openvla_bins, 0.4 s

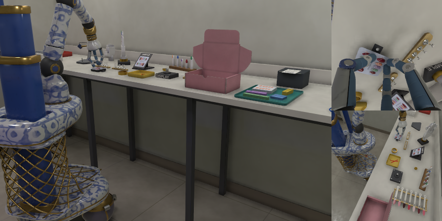R -425 -298 1977, 13 88 45, 60 -43 67, 19, tips 0 -36 147, 7 4 147, -7 4 147. Base. Camera 1153, -1 -95 -30

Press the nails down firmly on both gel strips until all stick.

134 129 128 128 128 128 31 128 128 128 128 128 128 128 128 128 128 128 128
